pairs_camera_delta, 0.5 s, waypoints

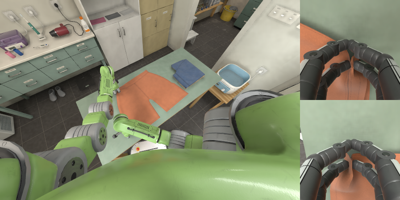R -157 241 745, -3 48 88, -63 -69 36, 0, tips 18 -2 147, 18 7 148, -18 9 147, -18 -9 146. L -304 -70 902, -5 48 88, -63 -70 34, 0, tips 18 2 147, 18 -7 148, -18 -5 146, -18 12 146. Base. Head -12 63. Camera 806, 0 -45 -89

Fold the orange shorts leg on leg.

R: position x=+15 y=-30 z=-21 rotation rx=+0.2 ry=-0.5 rz=+0.4 thumb thumb_x=+0 thumb_y=+30 thumb_z=-20 index index_x=+0 index_y=-44 index_z=-34 middle middle_x=+0 middle_y=-41 middle_z=-29 ring ring_x=+0 ring_y=+39 ring_z=-28 | L: position x=+12 y=-15 z=-14 rotation rx=-0.2 ry=+0.1 rz=-0.1 grip=+1 thumb thumb_x=+0 thumb_y=-29 thumb_z=-20 index index_x=+0 index_y=+42 index_z=-32 middle middle_x=+0 middle_y=+38 middle_z=-28 ring ring_x=+0 ring_y=-38 ring_z=-25 | base forward=+0 left=+0 turn_left=+0.0
